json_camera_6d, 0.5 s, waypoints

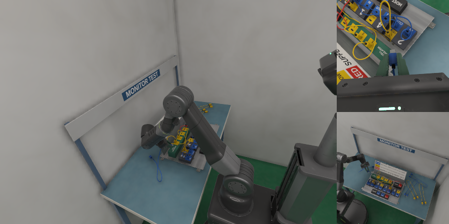R 9 222 1067, 57 48 67, 31 62 -72, 17. Base. Camera 920, -13 -84 -52
{"arm": {"position": [0.009, 0.222, 1.067], "rotation": [0.758, -0.619, -0.206, 0.313, 0.622, -0.717], "gripper": 0.017}, "base": [0.000, 0.000, 0.000]}

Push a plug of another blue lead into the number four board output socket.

{"arm": {"position": [0.126, 0.181, 1.120], "rotation": [0.974, -0.157, -0.162, -0.006, 0.701, -0.714], "gripper": 0.000}, "base": [0.000, 0.000, 0.000]}
